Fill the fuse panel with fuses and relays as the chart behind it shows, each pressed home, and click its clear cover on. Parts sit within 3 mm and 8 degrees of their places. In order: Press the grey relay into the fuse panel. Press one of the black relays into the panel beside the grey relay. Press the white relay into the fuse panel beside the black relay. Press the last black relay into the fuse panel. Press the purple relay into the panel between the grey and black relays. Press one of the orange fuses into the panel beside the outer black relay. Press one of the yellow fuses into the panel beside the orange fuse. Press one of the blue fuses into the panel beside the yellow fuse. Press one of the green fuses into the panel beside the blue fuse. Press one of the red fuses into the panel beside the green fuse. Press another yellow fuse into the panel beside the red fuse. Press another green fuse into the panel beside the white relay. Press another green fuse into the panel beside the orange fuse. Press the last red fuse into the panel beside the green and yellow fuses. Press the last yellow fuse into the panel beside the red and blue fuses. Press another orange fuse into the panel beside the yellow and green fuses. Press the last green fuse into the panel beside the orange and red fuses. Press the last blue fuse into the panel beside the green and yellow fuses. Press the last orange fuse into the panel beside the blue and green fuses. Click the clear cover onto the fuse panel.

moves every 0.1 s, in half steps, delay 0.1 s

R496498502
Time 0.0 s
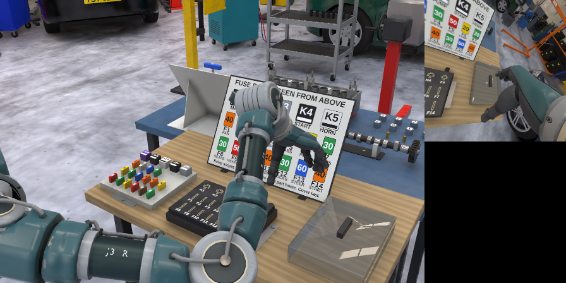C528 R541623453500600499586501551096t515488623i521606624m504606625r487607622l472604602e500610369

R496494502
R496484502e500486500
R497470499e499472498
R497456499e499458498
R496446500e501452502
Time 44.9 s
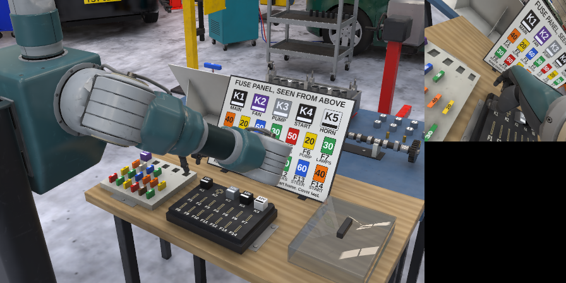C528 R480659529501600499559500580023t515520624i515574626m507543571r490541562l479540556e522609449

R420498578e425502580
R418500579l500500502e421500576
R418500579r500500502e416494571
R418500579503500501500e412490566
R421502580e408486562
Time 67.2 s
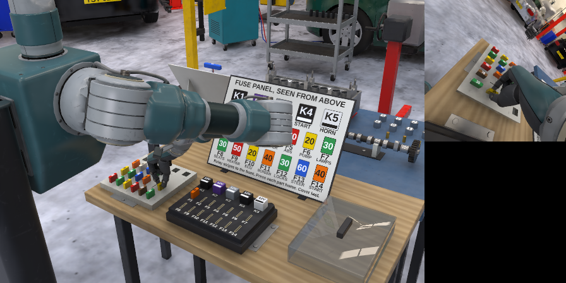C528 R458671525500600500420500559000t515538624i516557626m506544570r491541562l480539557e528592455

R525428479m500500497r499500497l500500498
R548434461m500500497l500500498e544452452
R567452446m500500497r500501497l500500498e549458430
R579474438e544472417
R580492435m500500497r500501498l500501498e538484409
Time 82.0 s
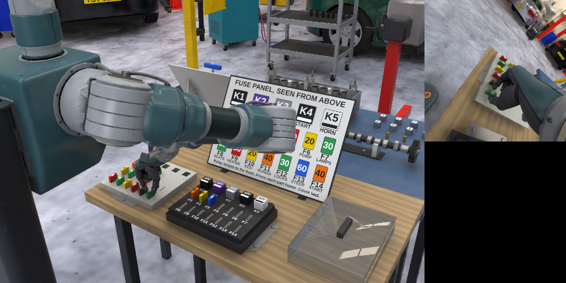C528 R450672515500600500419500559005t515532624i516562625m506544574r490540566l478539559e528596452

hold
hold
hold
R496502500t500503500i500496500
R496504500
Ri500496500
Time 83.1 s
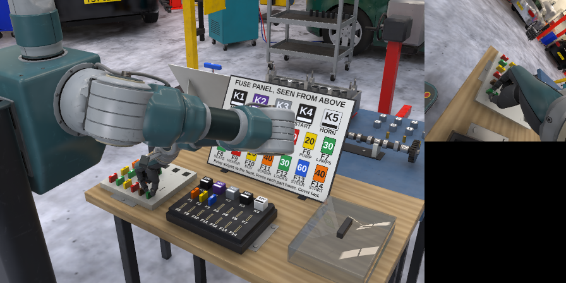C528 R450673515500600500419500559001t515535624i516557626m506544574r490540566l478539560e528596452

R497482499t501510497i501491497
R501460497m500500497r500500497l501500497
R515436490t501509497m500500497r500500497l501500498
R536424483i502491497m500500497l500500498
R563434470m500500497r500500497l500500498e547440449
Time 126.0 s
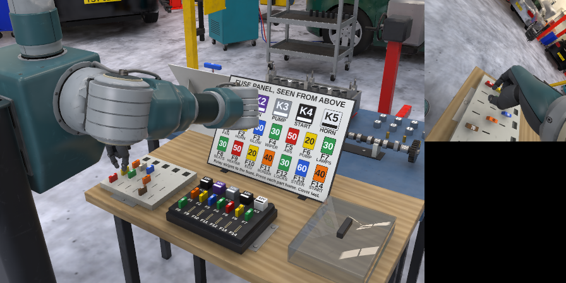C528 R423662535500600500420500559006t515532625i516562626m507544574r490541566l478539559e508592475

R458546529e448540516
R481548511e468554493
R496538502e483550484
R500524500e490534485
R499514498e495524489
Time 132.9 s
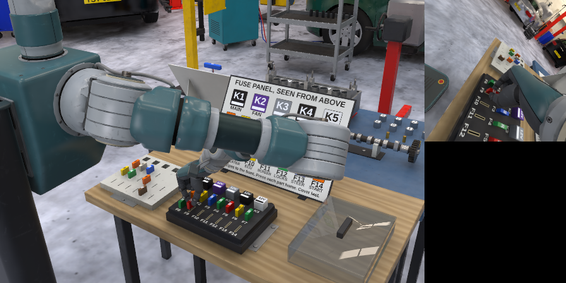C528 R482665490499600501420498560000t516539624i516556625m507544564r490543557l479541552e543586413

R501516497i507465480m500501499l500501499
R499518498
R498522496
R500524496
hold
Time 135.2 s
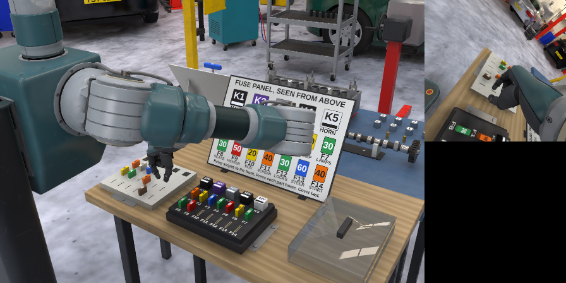C528 R456659517500600500420500560005t515532624i516562626m506544569r490540564l479540557e532592447

R414500585m500501503r500500502l500500502e434514594
R414500585m500500502e428508590
R416500584m500500502e422506586
R417506582
R424518576m500500501
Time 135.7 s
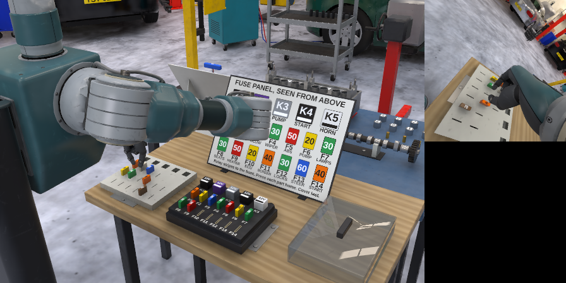C528 R435660538500600500420500560005t515532624i516561626m506544573r490540566l478540559e513595470

R434534567502500499500m500499501
R457546545e432536526
R477552522e453548503
R494544505e472544491
R499530498e483534488
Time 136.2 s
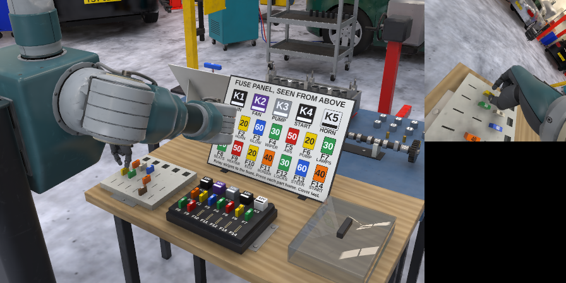C528 R425670549500600499420500559005t515532624i516561626m506543574r490540566l478540559e498604476

R502514499e490524489
Re492518493
hold
hold
R499500498
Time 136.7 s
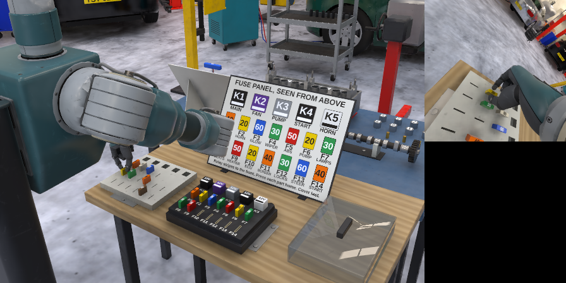C528 R425672549500600500420500560005t515532624i516561626m506543574r490540566l478540559e496607474

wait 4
R499500498
R501500497
hold
hold
hold
R498502496t500504500i500495500
hold
R499502498t500504500i500495500
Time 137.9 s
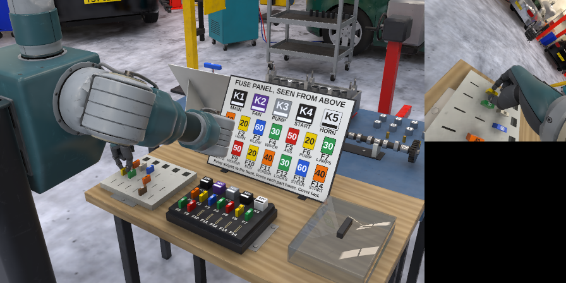C528 R426673548500600500420500560001t515535624i516558626m506543574r490540566l478540559e497608473

Rt500504500i501494500
Rt500502500i500497499
Rt500506498i501493497m500500498r500500499l501500499
Rt501509496i502490495m500500497r500500497l501500497
R499498498i502490496m500500497
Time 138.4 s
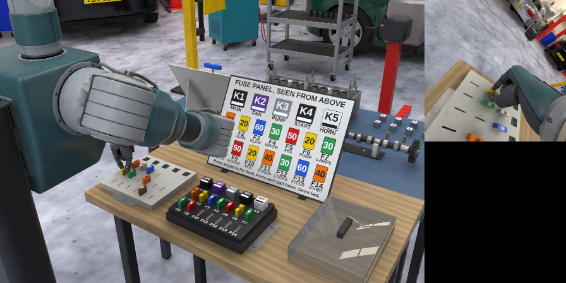C528 R426673549500600500420500560000t515536624i516556625m506543573r490541565l479540559e497608473

R498482496t501510497i502490497m500500497r500500497
R500462496m500500497r500500497l500500498
R511438486m500500497l500500498
R525424473m500500497r500500497l500500498
R547434449m500500497r500500497l500501498
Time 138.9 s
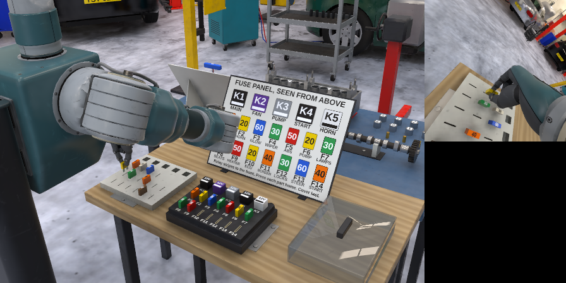C528 R428662546500600501420500560000t515537624i517556626m506543568r490540560l479540555e503603472

R563454432
R573476421m500500497r500501498l500501498
R576490417e580488426
R578502416
R576502417m500501498r499501499l500501499
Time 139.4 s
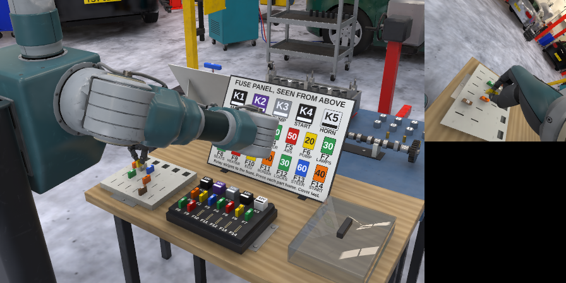C528 R447656527500600501420499560000t515537624i517556626m507544564r490541558l478541552e523600455

R576502417
R577500419
R577500419t502510497r500501499
R575500420
R575502420
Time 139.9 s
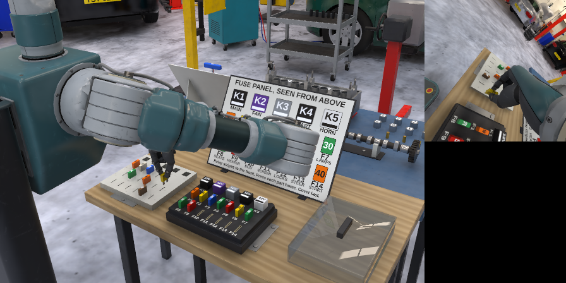C528 R467656507500600501420499560000t515537624i517556626m507545563r490542556l478542551e537596430

R573502421e531464399
R568504425
R564506434
R550512447
R538516460
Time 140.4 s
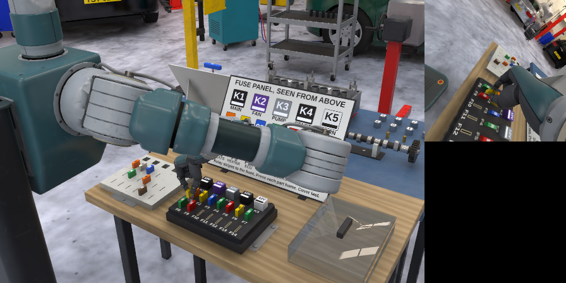C528 R484657489500600501420499559000t515537624i517556626m507545563r490542556l478542551e543589407

R521520474
R509518487
R501512497
hold
hold
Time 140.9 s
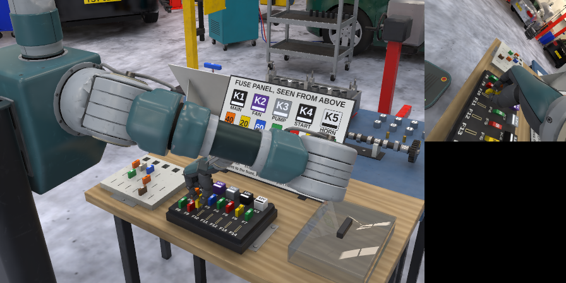C528 R488661485500600500419500559000t515537624i517556626m507545563r490542556l478542551e542589403

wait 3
R496500500
hold
hold
R496498500
hold
hold
R498506501501506502500
R500514500501512502500
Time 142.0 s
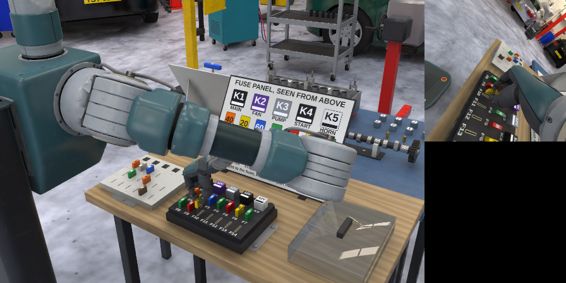C528 R487661486500600501420499560000t515537624i517556626m507545563r490542556l478542551e542589403

R499516498501510502500
R499512498
R498512501
R497510499t503510497
R496506500
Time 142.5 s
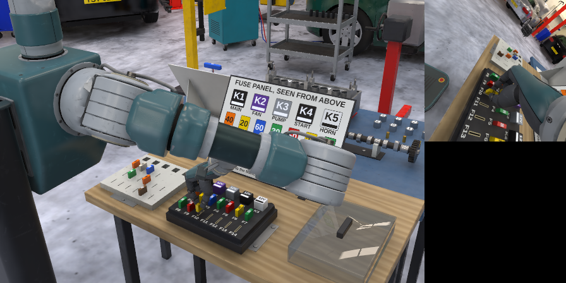C528 R488665486499600501423498564000t516537624i517556626m507545563r490542556l478542551e542591402

hold
hold
R499504498t503518493i503481492m500500501r500500501
R500506496t505530486i506470484l501499501
R500510496t505535482i505465479
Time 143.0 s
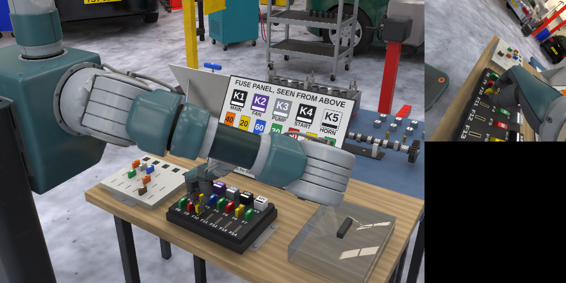C528 R488665486499600501423498564000t517538624i520555626m507545564r490542557l478542551e542591402

R500512496i504464478r500501499l501500500
R501516497i507465479m500500499l500501499
R499518498
R501520497
R501522497
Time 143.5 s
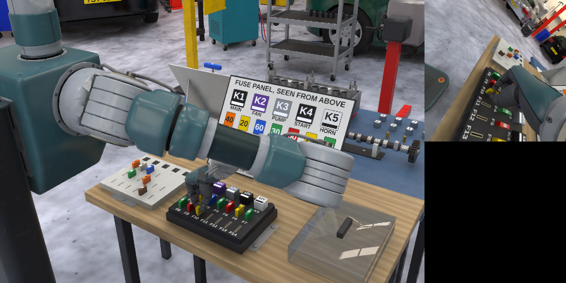C528 R488667485498600501423498563000t515538624i516555625m507545563r490543556l478542551e541592402

R501520497
R501516497
hold
hold
Rt505533482
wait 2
R498508496t502518493i503481492
R498502496t500500501i500499500
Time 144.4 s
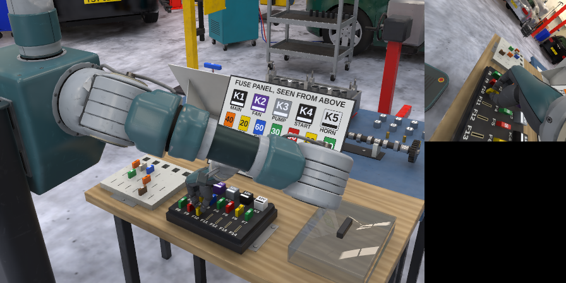C528 R488668485498600502423498564000t515539623i516556625m507545563r490543556l478542551e541592402

R499502498t501499500i500501500
R499498498t500498500i499501500
R496482497t500498499i499501499
R493464503t500497500i500501499
R473458526i500502499e506490531
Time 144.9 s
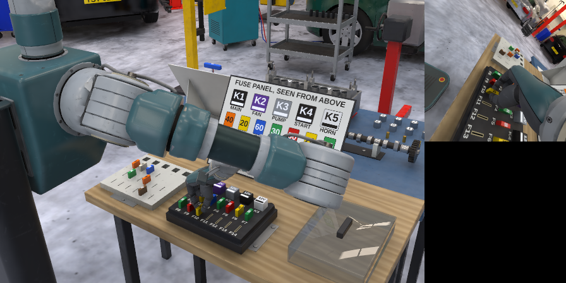C528 R488665485499600501423498564001t515536623i516559626m507545563r490543556l478542551e542591402

R448464554500498500500t500498500m500500502r500499502l500499501
R430478576t500498500m500499505r500498503l500498503
R425490585499496498500m500499504r500497505l501498506
R422496586499496498500m500499507r500499506l500499504
R421498584m500500504r500499505
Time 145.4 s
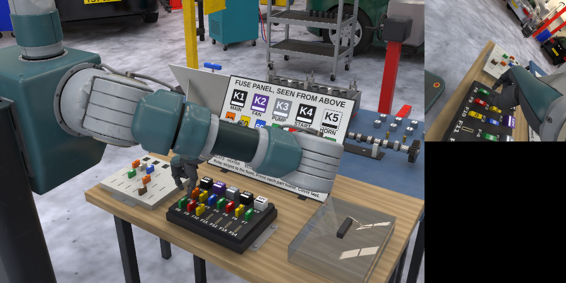C528 R474659501499600500422499562005t515533624i516561625m507544567r490540560l479540555e539596425

R422500584500498500500t501499501m500501504r500500504l500500502
R422500584501496497500m500500502e454516604
R421502584m499500502r500500502e447512603
R422508584502496499500m499500502l500500501e441512595
R432522575m500500502
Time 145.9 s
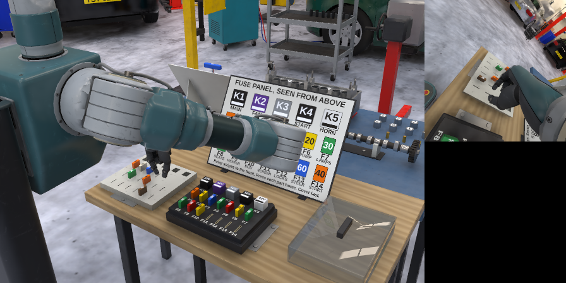C528 R455660523500600500420500560006t515532624i516561625m506543572r490540566l478540558e526601451

R443536563l500500501
R463548538m500500501
R480550518l501499501
R494542505
R497528499
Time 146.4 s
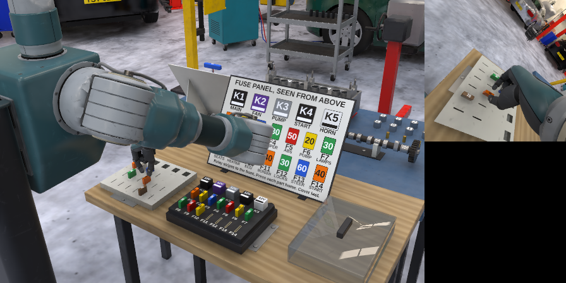C528 R445669534500600500419500559006t515532625i516561625m506543574r490540566l478540559e516606459

R499514498
R497506499
hold
hold
hold
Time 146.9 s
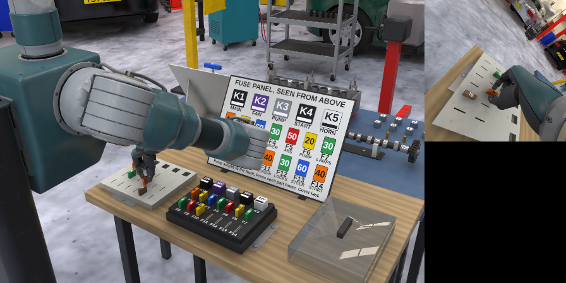C528 R445673534500600500419499559006t515532625i516561625m506543574r490540566l479539559e515608459

R499500498t499505500i500496500
R499502498
Rt499505500i500496500
Rt500505500i500496500
Rt500502499i500499499
Rt501506498i501495498m500500499r500500499l500500499
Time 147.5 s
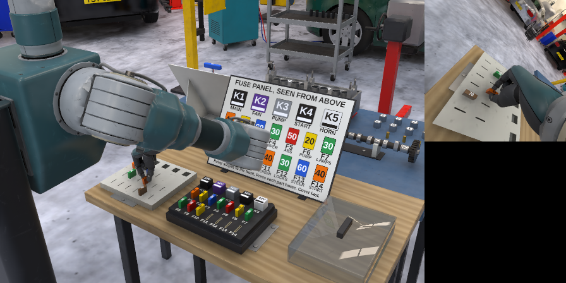C528 R445673534499600500420499559000t515536625i516558626m506543574r490540566l479539559e515608459

Rt502510496i502491496m500500497r500500497l500500497
R497496499l501500497
R497482499t501509497i501491497m500500497r500500497
R499464498m500500497r500500497l501501497
R507442488m500500497
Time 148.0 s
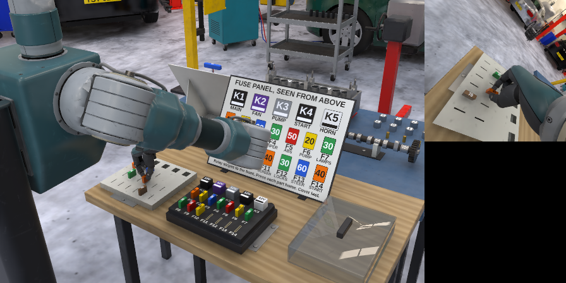C528 R445670534499600500420499559000t515538624i516557625m506544570r490540562l479539556e516606459

R519430475499500498500m500500497r500500497l500500498
R537434453m500500497r500500497l500500498e554460465
R554450437
R566472424m500500497r500501497l500501498
R570488420
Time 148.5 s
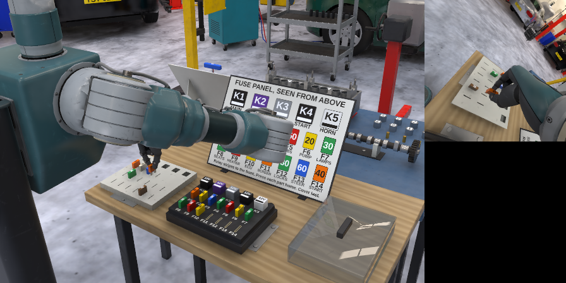C528 R456656522500600501420500560000t515538624i516557625m506544566r491540558l479540553e529598448

R569500418m500500497
R568502419r499501499l500501499
R568502421
R570500420m500501499r499501499e534470400
R570500420e527466398
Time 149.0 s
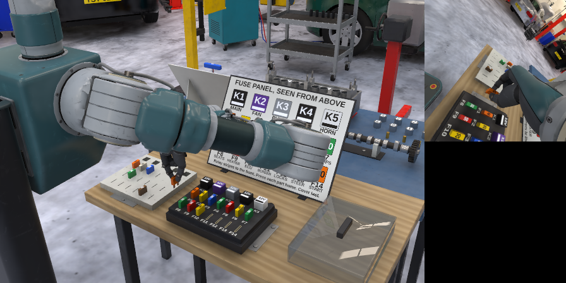C528 R475656501500600500420500559000t515538624i516557625m506544563r490541556l478541551e540594422

R568500421e519466400
R563506428r500502499e511470408
R554508437
R542512449
R532516460
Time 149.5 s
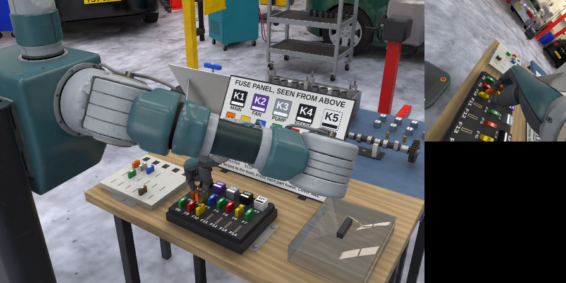C528 R490657484500600500419500559000t515538624i516557625m506545563r490543556l478541551e543587401

R520520477
R508518489
hold
R497504499500502500500
hold
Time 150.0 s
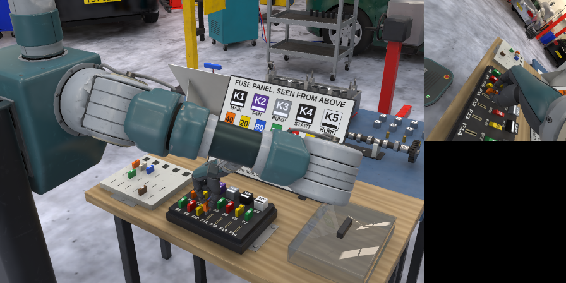C528 R493660481500600500419500559000t515538624i516557625m506545563r490543556l478541551e542587397

hold
hold
R500508500500502500500
R504518498501504502500
R502520499503504501500
R500514500
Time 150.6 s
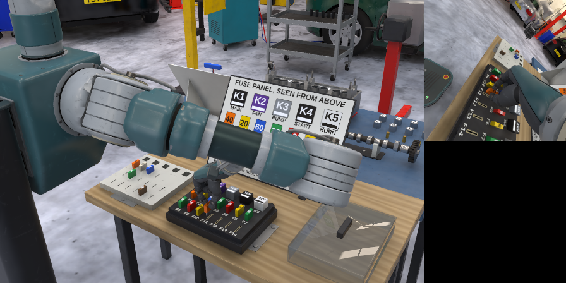C528 R494663481499600500421499561000t515538624i516557625m506545563r490543556l478541551e542588396

R496512500
R496510500
hold
hold
hold
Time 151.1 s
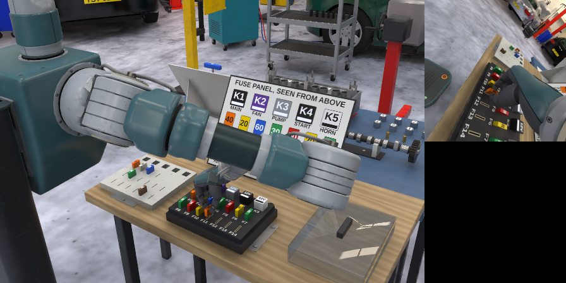C528 R494665481499600501421499561000t515538624i516557625m506545563r490543556l478541551e542588397

R499504498t502517493i503483493m500500501r500499501l500500501
R499508498t504529486i506472485r500499502
R499510498t505534482i507467481r500500501
R499512498
R499516498i507467481m500500499r500501499l500500499
R498518496
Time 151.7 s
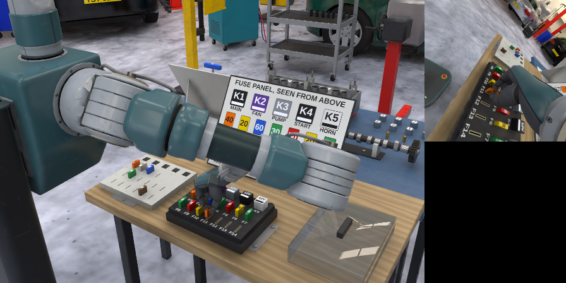C528 R494666481499600502421498561000t515539623i516556625m506545564r490543557l478541552e542589397

R498522496
R498524496497500499500
R498520496
hold
hold
hold
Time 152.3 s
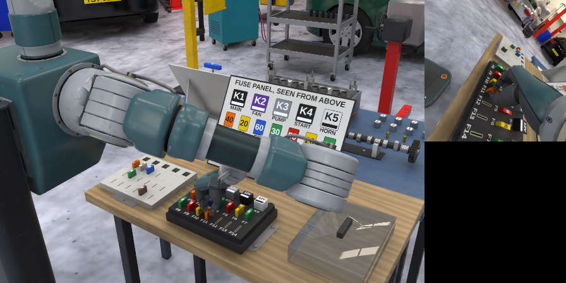C528 R494668481499600502421498562000t515540623i516556625m506545563r490543556l478541551e541590397

hold
R498510496t502518493i503482493
R498504496t499500500i500499500
R499502498t500499500i500501500
R497498499t500498500i500501500
R497482499i500501499
R493464503t500498500
R472458525
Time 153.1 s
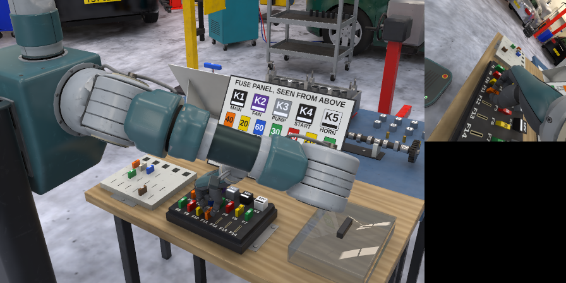C528 R494667481499600501421499561000t514537624i516560625m506545563r490543556l478541551e542589397

R445464548t501497500m500500502r500499502l500500501e506504555
R425476571t501497501i500501501m500498504r500498503l501499504
R418488579500498500500m500499504r500497505l501499503
R417496582t500498501i500501501m500499507r500499506l501498505
R416498580500498500500t500499500r500499504l500500503
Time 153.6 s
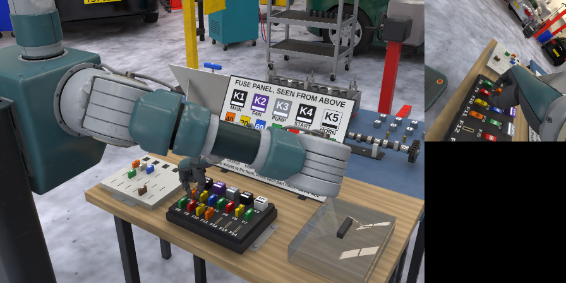C528 R480660496499600501421499561004t515533624i516561625m507544567r490540560l478540554e541594417

R418498579m500501504r500500504l500500503
R416500580m500500502l500500502e463524604
R416500580499498498500m500500502r500500502
R416500580l500500501
R419498581m500500502r500500501l501500501
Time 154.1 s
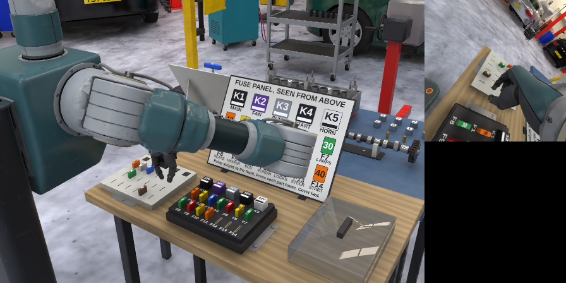C528 R461660514500600500420500560005t515532624i516561626m507543572r490540565l478540558e533599439

R419500581
R419502581
R420508578502498499500e426506582
R427522570e426508568
R437534559e430514553
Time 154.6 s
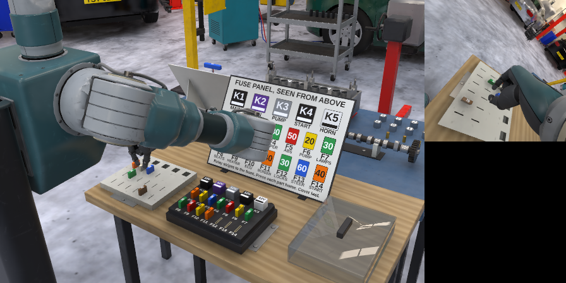C528 R439661537500600499419501559005t515532624i516561626m507543574r490540566l479540559e512603466

R460546537e447522528
R480550518e465524510
R495542504e481520498
R497528499e491514495
R499514498e498506496
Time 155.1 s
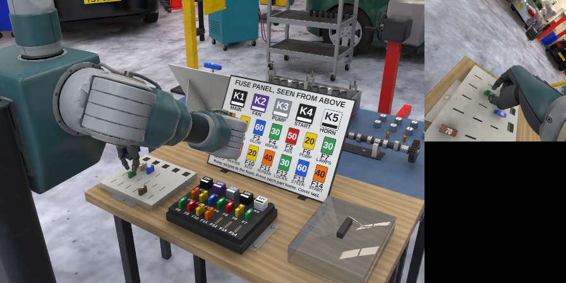C528 R432671544500600499419500559005t515532624i516561626m507543574r490540566l479540559e503607470

hold
hold
hold
R499500498
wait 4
R499500498
hold
R499500498
hold
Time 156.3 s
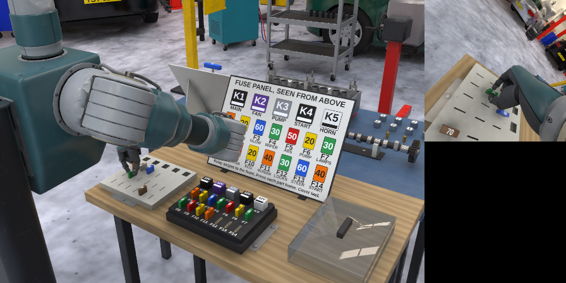C528 R432673544500600500419500559005t515532624i516561626m507543574r490540566l479540559e503608469

hold
R499500498t500505500i500494500
R499502498
Ri501494500
R499500498t500501500
Rt500504499i501493498m500500499r500500499
Rt501509497i501490496m500500497r500500497l500500497
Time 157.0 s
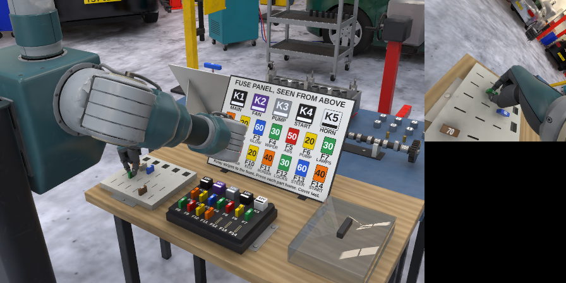C528 R432673544500600500419500559000t515535625i516557626m507543574r490540566l479540559e503608469

Rt501510496i501489495
R499498498t501512496i502489496m500500497r500500497
R499482498m500500497r500500497l501500498
R500460496t501511497m500500497r500500497l501501498
R512434483t501510497i502488496m500500497r500500497l500501498
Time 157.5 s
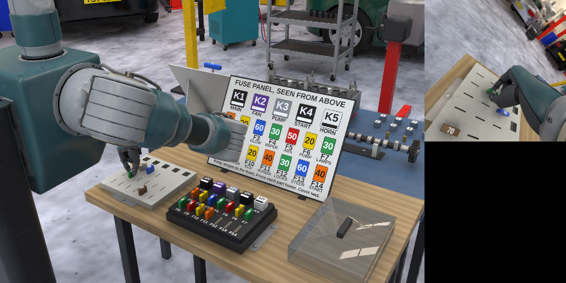C528 R432671544500600500419500559000t515537624i516556626m507544570r490540562l479540555e505607469

R530422466
R553434444m500500497r500501497l500500498
R569458427e580476435
R579482416m500500497l500501498e579482420
R581494415m500500497r499501498e575484411
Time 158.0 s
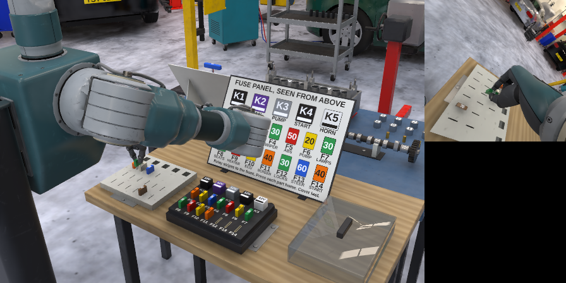C528 R444656532500600501420500559000t515537624i516556626m507544566r490541558l479540553e522600457

R582502412e567488404
R581502415e561484400
R581502415m500501499r500502499l500500499e555480396
R579500416e547476393
R581500415e540472390
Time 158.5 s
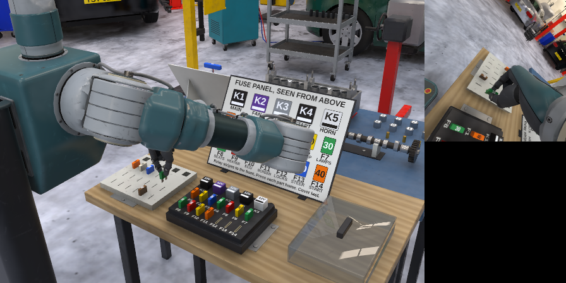C528 R464656512500600501419500559000t515537624i516556626m507544563r490542556l478542551e535597436

R581500415e531468390
R582502416e524466389
R580500417e516462390
R576502422e508464396
R568506430500502500500e501466409
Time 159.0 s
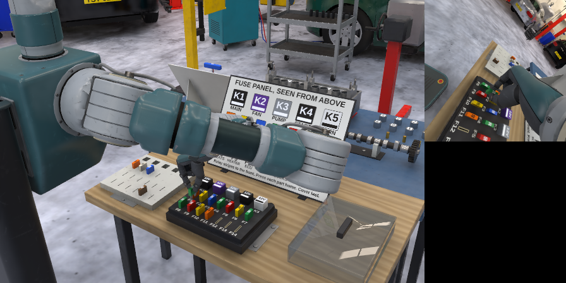C528 R487656488500600500419500559000t515537624i516556626m507545563r490543556l478542551e543587403

R556512442
R543518455
R525520473
R511518486
R502512495
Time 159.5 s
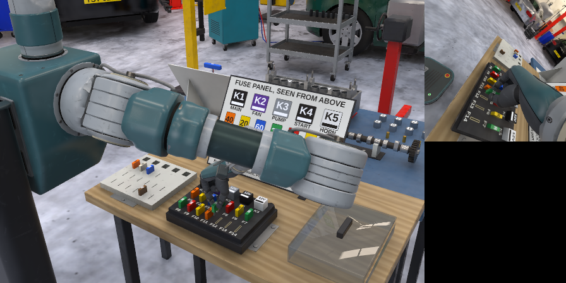C528 R499660476500600501420499560000t515537624i516556626m507545563r490543556l478542551e542584391

hold
hold
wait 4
R496498502
hold
hold
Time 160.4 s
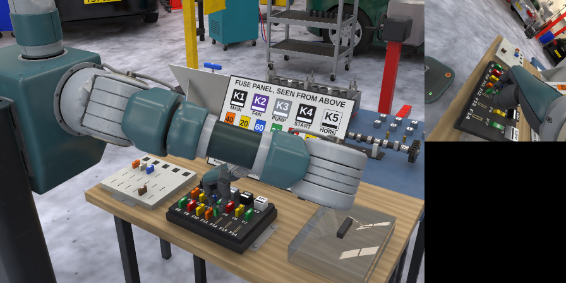C528 R500661476500600500420500559000t515537624i516556626m507545563r490543556l478542551e542584392

hold
R498506501500502500500t503510497i502489496
R498514501501504502500
R498516501
R498512501
R498510501
